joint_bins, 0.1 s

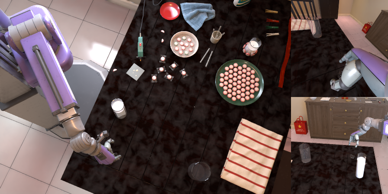R joints 93 83 11 23 -59 3, 120 -558 160, 43 20 -88, -4 -97 -24, 36, tips 15 9 122, 15 86 123, 7 36 87, -9 32 78, -19 32 70. Torso joints 678. Camera 193 -705 1501, 12 21 -97, 87 -49 0

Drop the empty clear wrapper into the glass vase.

136 119 129 144 139 106 100 128 128 128 128 128 128 128 128 128 128 128 128 128 128 128 128
